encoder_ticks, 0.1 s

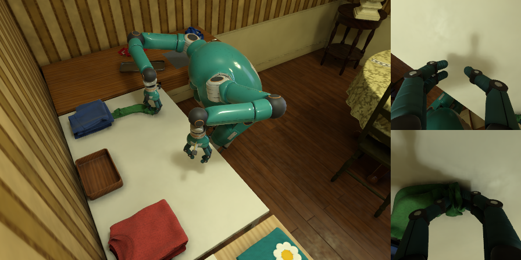R joints 131 38 -87 110 98 -82 -37, 404 29 18, 4 -5 -100, -73 68 -6, 16, tips 0 -16 145, 12 16 147, -12 17 146. L joints 116 142 -82 125 -70 90 -22, 285 500 102, 0 -1 -100, 85 -52 1, 30, tips 0 24 146, 12 -23 146, -12 -23 147. Torso joints 315. Base. Camera 492 1160 958, -20 -68 -71, -96 29 -1
3542,2477,1064,3304,3161,1117,1628,16,0,-16,145,12,16,147,-12,17,146,3373,3664,1114,3466,1249,3070,1797,30,0,24,146,12,-23,146,-12,-23,147,315,0,0,2048

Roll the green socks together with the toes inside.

3535,2486,1067,3303,3162,1122,1616,8,0,-13,146,12,12,147,-12,14,146,3373,3664,1114,3466,1249,3071,1798,30,0,24,145,12,-23,146,-12,-23,147,315,0,0,2048
